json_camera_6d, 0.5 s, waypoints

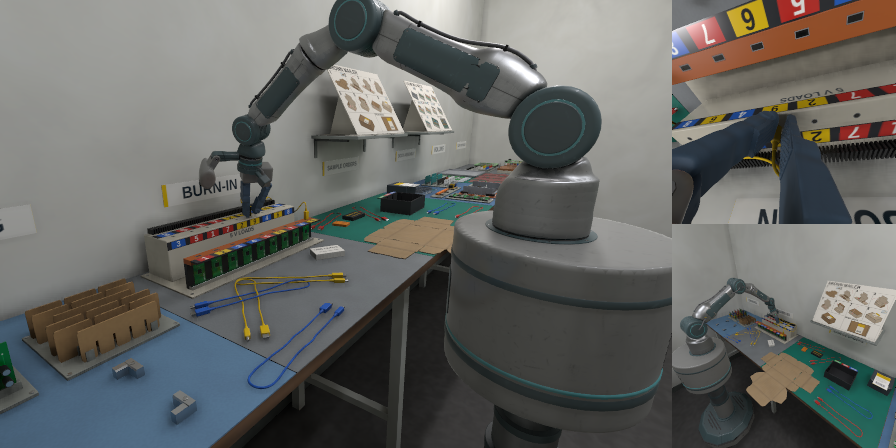R -257 -37 1067, -15 85 51, -90 9 -43, 9. Base. Camera 1177, 0 -96 -27
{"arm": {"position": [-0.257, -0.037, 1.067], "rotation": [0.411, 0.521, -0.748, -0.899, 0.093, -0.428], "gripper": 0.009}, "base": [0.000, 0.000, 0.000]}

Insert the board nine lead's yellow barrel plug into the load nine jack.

{"arm": {"position": [-0.256, -0.035, 1.068], "rotation": [0.413, 0.500, -0.761, -0.899, 0.089, -0.429], "gripper": 0.020}, "base": [0.000, 0.000, 0.000]}
